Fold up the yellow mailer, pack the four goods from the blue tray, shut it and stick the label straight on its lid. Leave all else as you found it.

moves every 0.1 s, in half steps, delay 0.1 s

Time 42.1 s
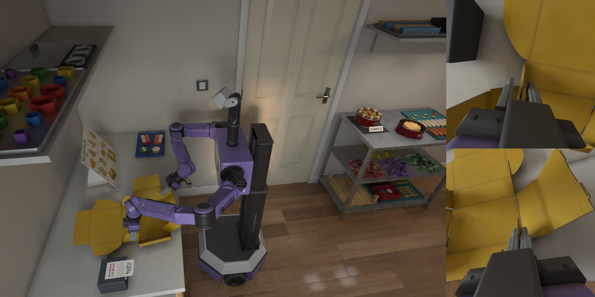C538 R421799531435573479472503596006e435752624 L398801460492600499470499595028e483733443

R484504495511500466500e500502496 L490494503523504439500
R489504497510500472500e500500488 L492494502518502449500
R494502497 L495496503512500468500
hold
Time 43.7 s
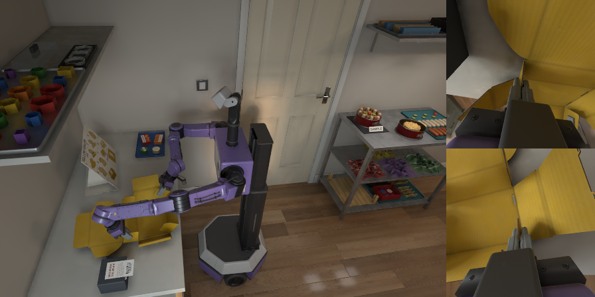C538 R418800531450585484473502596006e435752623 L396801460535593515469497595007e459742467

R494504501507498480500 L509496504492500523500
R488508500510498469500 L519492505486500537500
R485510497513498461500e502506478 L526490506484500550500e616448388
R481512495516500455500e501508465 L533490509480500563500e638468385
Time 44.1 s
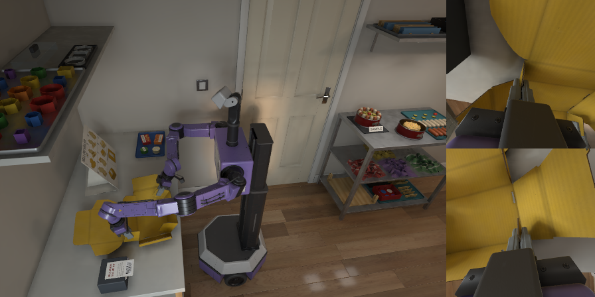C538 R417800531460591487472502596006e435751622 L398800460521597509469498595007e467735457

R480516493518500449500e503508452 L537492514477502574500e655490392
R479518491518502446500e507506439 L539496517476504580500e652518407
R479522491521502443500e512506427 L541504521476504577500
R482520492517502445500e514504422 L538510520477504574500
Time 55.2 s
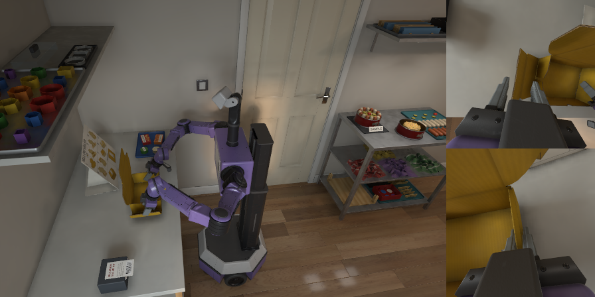C538 R390806568445583489480500598012e443763655 L412780483462591516481475595051e503734434

L523572421553504496500
L508594461541502500500
L500588491526500502500
L498560505
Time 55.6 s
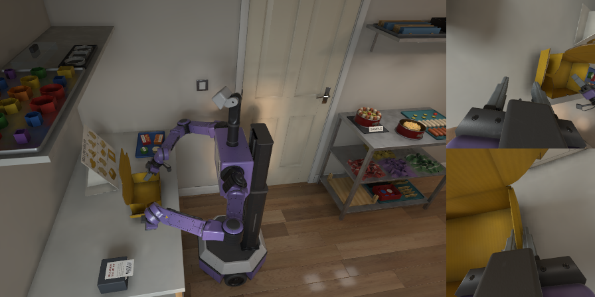C538 R390806568445583489480500598012e443763655 L416790471465584542483450585051e517745430

L498530505
hold
hold
hold
hold
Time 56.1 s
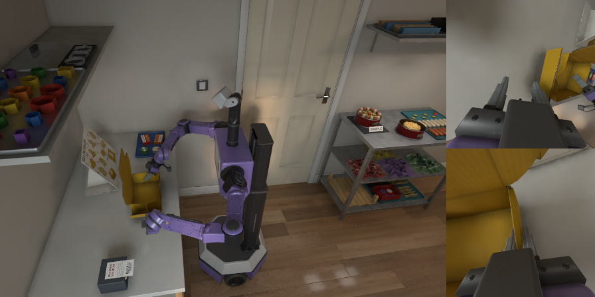C538 R390806568445583489480500598012e443763655 L416796472464582545483447583051e518746429

hold
L497502499
L496502500
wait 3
L485492552
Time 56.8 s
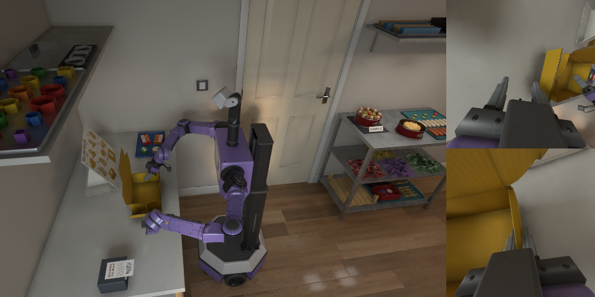C538 R390806568445583489480500598012e443763655 L416796472464582545483447583051e517746429

L472484598
L468472620
L472466614500498500500
L477472604e442472516
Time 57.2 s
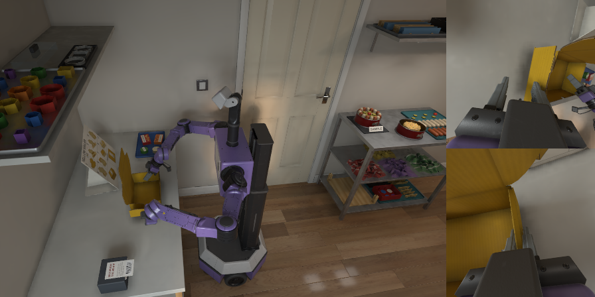C538 R390806568445583489480500598012e443763655 L412793485465582545483448583050e511743430

L481480593497500499500
L481492586496500500500
L481502581495498503500
L482512579496498505500
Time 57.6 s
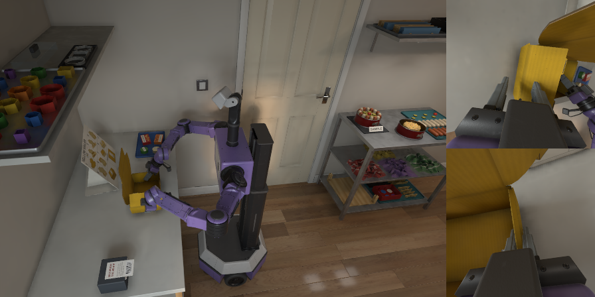C538 R390806568445583489480500598012e443763655 L409789501464583543482449584051e501737434

L484522570496498505500
L488528552493498504500
L492530534491498505500
L496526514489496504500
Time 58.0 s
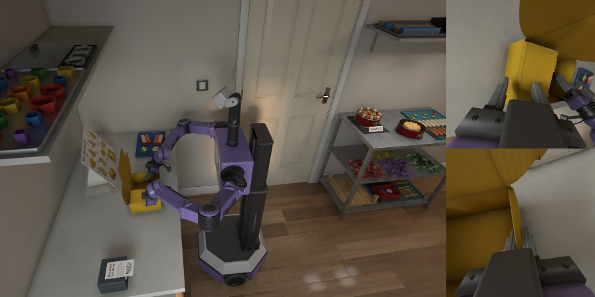C538 R390806568445583489480500598012e443763655 L407792512461583540482451585050e493733438

L498524501485496506500
L491528496472494507500e472484520
L483534498460494506493e451470539
L478540498451494507500e439466550
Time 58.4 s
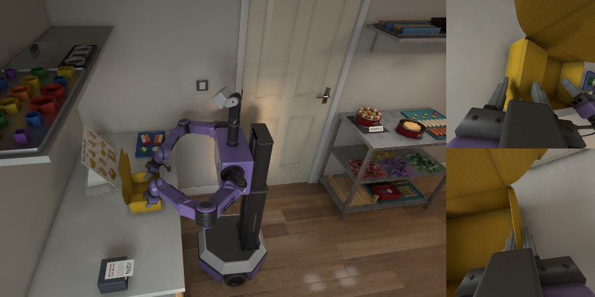C538 R390806568445583489480500598012e443763655 L406796513457586529481460590051e490731440

L479540495450494509493e440466554
L484538491454494512500e447474550
L485536490458496512495
L486532487463498511500
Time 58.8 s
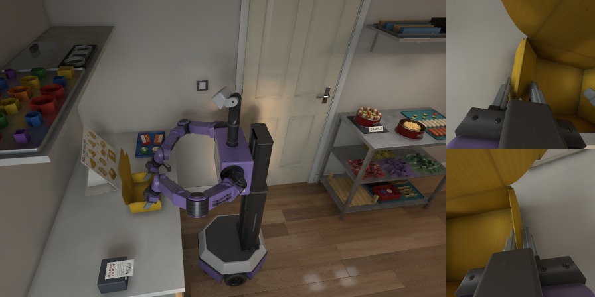C538 R390806568445583489480500598012e443764655 L403802513452588504480484597036e480726448

L487526484468498513492
L489518481479500512500
L493510479489500509472
L494508481
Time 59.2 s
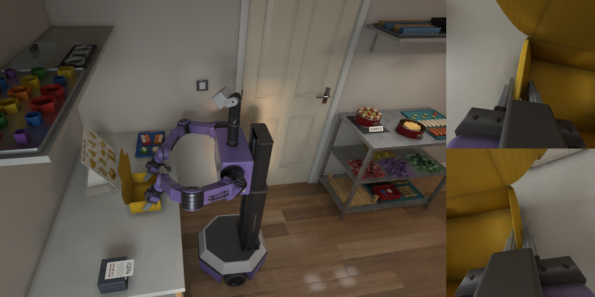C538 R390806568445583489480500598012e443763655 L402806511446584490480499598021e474724454

hold
hold
L496506493
hold
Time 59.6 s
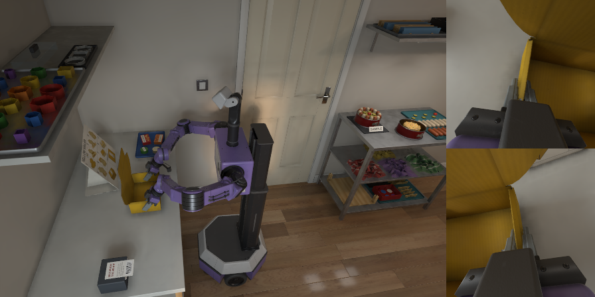C538 R390806568445583489481500598012e443763654 L402806509445583490480499598014e475724453

hold
hold
hold
hold
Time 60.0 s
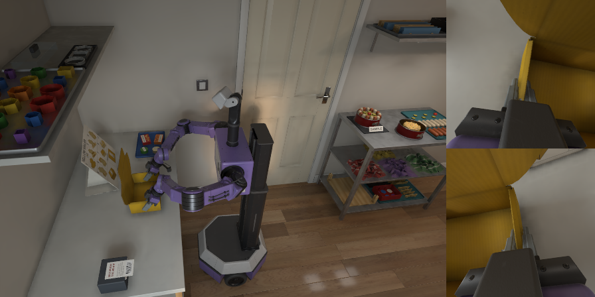C538 R390806568445583489481500598012e443763654 L402806509445583489480500598013e475724453

hold
hold
hold
hold
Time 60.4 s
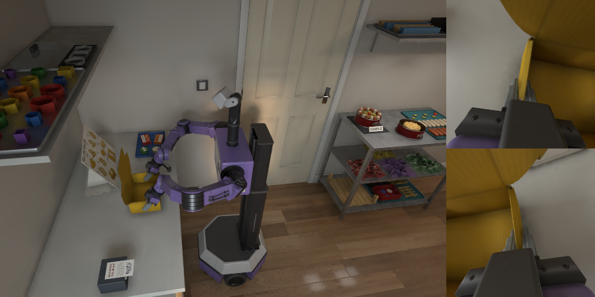C538 R390806568445583489481500598012e443763655 L402806509445583489480500598013e475724453

hold
L495504496500498500500
R496508502502500499509 L494504494497498499509
R490508503510498501500 L494504489490498499500
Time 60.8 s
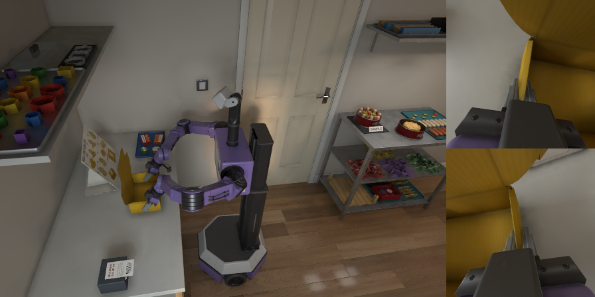C538 R390806568445583489481500598012e443763655 L402806509445583489480500598013e475724453

R482506505520498503510 L494504485479498495510
R482502510530498504507 L498502483471498493507
R486502512533500507500 L500500484468500492500
R492502514531500506503 L500500484469500494500e478486535
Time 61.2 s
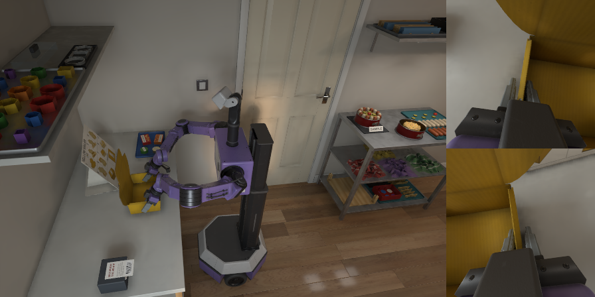C538 R388806568444583498480489597022e441762652 L401806507447582480480511597022e473722457

R493502516526500506500 L500500484475500496500
R494506515 L501504486482498496500
R494510515 L502508487
R494516515e503514501 L502514487495498498509
